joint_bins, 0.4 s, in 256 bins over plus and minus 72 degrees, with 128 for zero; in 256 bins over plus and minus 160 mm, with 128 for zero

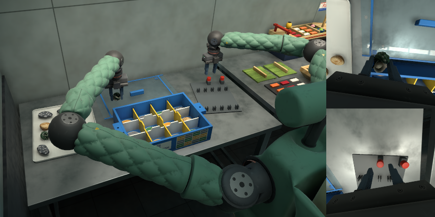R joints 109 36 -107 86 -74 85 -132, 882 -184 91, 0 0 -100, 0 -100 0, 44. L joints 117 56 -114 96 104 -87 30, 806 408 108, 0 1 -100, -12 -99 -1, 37. Torso joints 468. Base. Camera -316 689 929, 71 -34 -61, -41 -91 4

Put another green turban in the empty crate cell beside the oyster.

128 128 128 128 128 128 128 101 127 127 133 137 128 127 93 80 129 128 128 128
